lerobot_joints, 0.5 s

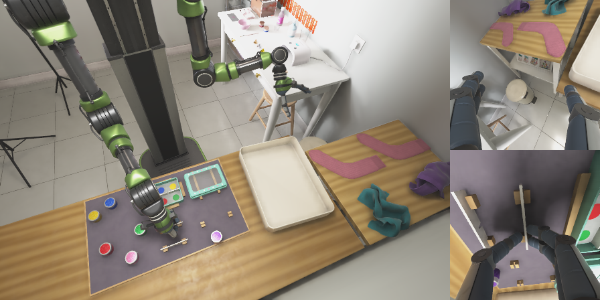R joints -8 12 78 2 -52 -164, 600 -118 835, -3 21 -98, -100 8 5, 7, tips 0 -13 145, 12 11 147, -12 12 146. L joints 71 -2 110 43 -99 25, 353 615 971, 58 51 -64, 33 -86 -39, 126, tips 0 75 145, 12 -74 147, -12 -74 147. Torso joints 711. Base. Camera 894 -72 1751, -48 27 -84, 45 89 3
{"right_j1.pos": -7.6, "right_j2.pos": 12.4, "right_j3.pos": 77.7, "right_j4.pos": 2.1, "right_j5.pos": -51.5, "right_j6.pos": -163.7, "right_grip.pos": 5, "right_thumb_x.pos": 0.0, "right_thumb_y.pos": -12.6, "right_thumb_z.pos": 145.0, "right_index_x.pos": 11.5, "right_index_y.pos": 10.9, "right_index_z.pos": 146.6, "right_middle_x.pos": -11.5, "right_middle_y.pos": 11.6, "right_middle_z.pos": 146.4, "left_j1.pos": 70.8, "left_j2.pos": -2.3, "left_j3.pos": 109.5, "left_j4.pos": 43.0, "left_j5.pos": -99.1, "left_j6.pos": 24.9, "left_grip.pos": 100, "left_thumb_x.pos": 0.0, "left_thumb_y.pos": 75.2, "left_thumb_z.pos": 145.4, "left_index_x.pos": 11.5, "left_index_y.pos": -74.1, "left_index_z.pos": 146.5, "left_middle_x.pos": -11.5, "left_middle_y.pos": -74.1, "left_middle_z.pos": 146.5, "t1.pos": 710.8, "forward.pos": 0.0, "left.pos": 0.0, "turn_left.pos": 0.0}

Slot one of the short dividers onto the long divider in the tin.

{"right_j1.pos": -7.6, "right_j2.pos": 12.2, "right_j3.pos": 80.1, "right_j4.pos": 2.0, "right_j5.pos": -53.7, "right_j6.pos": -163.6, "right_grip.pos": 0, "right_thumb_x.pos": 0.0, "right_thumb_y.pos": -9.5, "right_thumb_z.pos": 144.2, "right_index_x.pos": 11.5, "right_index_y.pos": 7.1, "right_index_z.pos": 146.2, "right_middle_x.pos": -11.5, "right_middle_y.pos": 8.4, "right_middle_z.pos": 146.7, "left_j1.pos": 70.8, "left_j2.pos": -2.3, "left_j3.pos": 109.5, "left_j4.pos": 42.9, "left_j5.pos": -99.1, "left_j6.pos": 24.9, "left_grip.pos": 100, "left_thumb_x.pos": 0.0, "left_thumb_y.pos": 75.2, "left_thumb_z.pos": 145.4, "left_index_x.pos": 11.5, "left_index_y.pos": -74.1, "left_index_z.pos": 146.5, "left_middle_x.pos": -11.5, "left_middle_y.pos": -74.1, "left_middle_z.pos": 146.5, "t1.pos": 710.8, "forward.pos": 0.0, "left.pos": 0.2, "turn_left.pos": 0.0}
